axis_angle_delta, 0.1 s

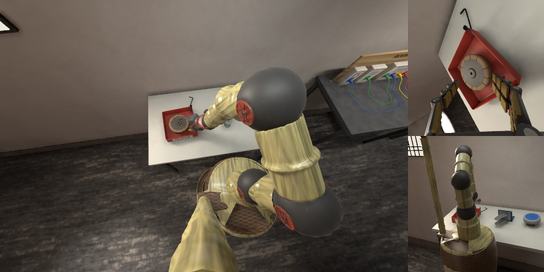R 427 294 932, 35 51 -79, -44 -65 -62, 86. Camera 31 192 1729, 36 -1 -93, -3 -100 0

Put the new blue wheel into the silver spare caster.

position: -0.9 -1.3 4.2; rotation: -0.28 0.77 0.57 0.2
